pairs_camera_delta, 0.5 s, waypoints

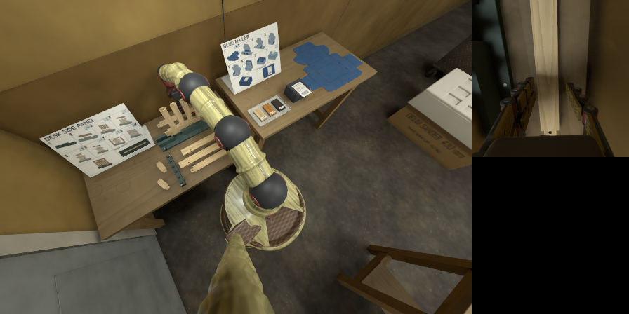R -376 -346 1101, 0 38 92, -53 -78 32, 55. Base. Camera 955, 1 -39 -92

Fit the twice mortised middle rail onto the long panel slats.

position x=+3 y=+25 z=+44 rotation rx=-0.3 ry=-0.2 rz=+0.1 | base forward=+0 left=+0 turn_left=+0.0
